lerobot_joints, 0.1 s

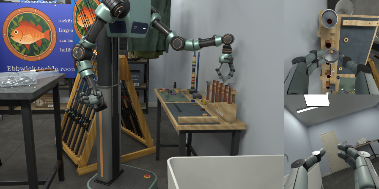R joints -41 7 69 67 103 81, 80 -489 225, 29 -84 45, -86 -44 -27, 31, tips 0 -25 145, 12 23 147, -12 23 147. L joints 45 -3 56 -2 -102 29, 633 210 266, -1 0 -100, -89 -46 1, 31, tips 0 25 145, 12 -25 147, -12 -22 146. Torso joints 905. Base. Camera 795 -1437 496, -40 89 -22, 91 41 1
{"right_j1.pos": -40.7, "right_j2.pos": 6.7, "right_j3.pos": 69.3, "right_j4.pos": 67.4, "right_j5.pos": 102.9, "right_j6.pos": 81.0, "right_grip.pos": 24, "right_thumb_x.pos": 0.0, "right_thumb_y.pos": -24.6, "right_thumb_z.pos": 145.0, "right_index_x.pos": 11.5, "right_index_y.pos": 23.3, "right_index_z.pos": 146.7, "right_middle_x.pos": -11.5, "right_middle_y.pos": 23.2, "right_middle_z.pos": 146.9, "left_j1.pos": 45.2, "left_j2.pos": -3.0, "left_j3.pos": 56.3, "left_j4.pos": -2.1, "left_j5.pos": -102.2, "left_j6.pos": 29.1, "left_grip.pos": 25, "left_thumb_x.pos": 0.0, "left_thumb_y.pos": 24.6, "left_thumb_z.pos": 145.4, "left_index_x.pos": 11.5, "left_index_y.pos": -25.0, "left_index_z.pos": 146.5, "left_middle_x.pos": -11.5, "left_middle_y.pos": -22.3, "left_middle_z.pos": 146.2, "t1.pos": 904.8, "forward.pos": 0.0, "left.pos": 0.0, "turn_left.pos": 0.0}

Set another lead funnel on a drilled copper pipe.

{"right_j1.pos": -40.7, "right_j2.pos": 6.7, "right_j3.pos": 69.4, "right_j4.pos": 67.4, "right_j5.pos": 102.9, "right_j6.pos": 81.0, "right_grip.pos": 25, "right_thumb_x.pos": 0.0, "right_thumb_y.pos": -24.6, "right_thumb_z.pos": 145.0, "right_index_x.pos": 11.5, "right_index_y.pos": 23.6, "right_index_z.pos": 146.6, "right_middle_x.pos": -11.5, "right_middle_y.pos": 23.1, "right_middle_z.pos": 147.0, "left_j1.pos": 47.3, "left_j2.pos": -2.6, "left_j3.pos": 52.3, "left_j4.pos": -1.8, "left_j5.pos": -99.5, "left_j6.pos": 29.9, "left_grip.pos": 13, "left_thumb_x.pos": 0.0, "left_thumb_y.pos": 13.9, "left_thumb_z.pos": 142.4, "left_index_x.pos": 11.5, "left_index_y.pos": -15.6, "left_index_z.pos": 144.1, "left_middle_x.pos": -11.5, "left_middle_y.pos": -15.3, "left_middle_z.pos": 144.2, "t1.pos": 904.7, "forward.pos": 0.1, "left.pos": -0.1, "turn_left.pos": 0.0}
